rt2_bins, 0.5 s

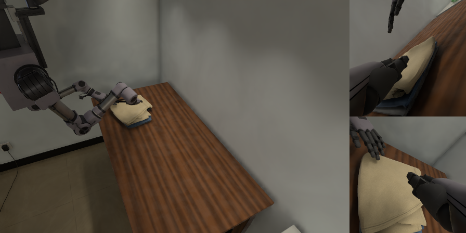R 491 -151 154, -2 -3 -100, 60 80 -4, 30, tips 55 104 74, 30 143 96, 5 154 102, -20 144 98, -44 122 85. L 418 155 40, 20 -24 -95, -62 71 -32, 23, tips 55 -104 74, 30 -143 97, 5 -141 114, -19 -139 103, -44 -122 85. Base. Camera 14 -1137 1015, 50 58 -64, 78 -63 4

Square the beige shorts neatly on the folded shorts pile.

0 128 128 128 128 128 128 178 128 128 128 128 128 128 128 128 128 128 128 128 128 128 128 146 147 159 148 146 135 178 128 128 128 128 128 128 128 123 122 128 126 126 128 128 128 128 128 128
